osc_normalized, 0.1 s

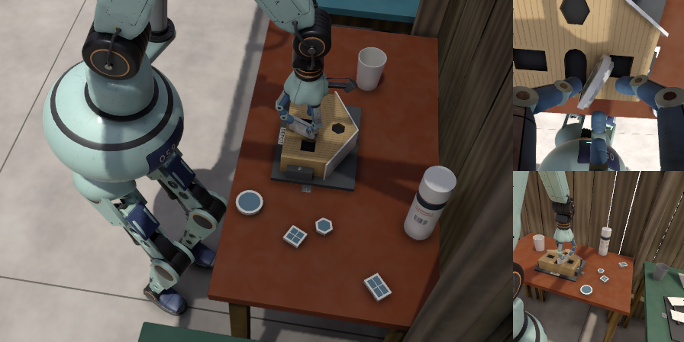R 341 140 931, 1 0 -100, -9 -100 0, 42, tips 0 -29 146, 25 15 147, -25 15 147. Base. Camera 671 -666 1968, -28 50 -82, 87 49 0

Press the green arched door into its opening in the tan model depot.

[0.000, 0.000, -0.012, 0.000, 0.000, 0.000, 0.41, 0.000, 0.000, 0.000, 0.000, 0.000, 0.000, 0.000, 0.000, 0.000, 0.000, 0.000, 0.000]
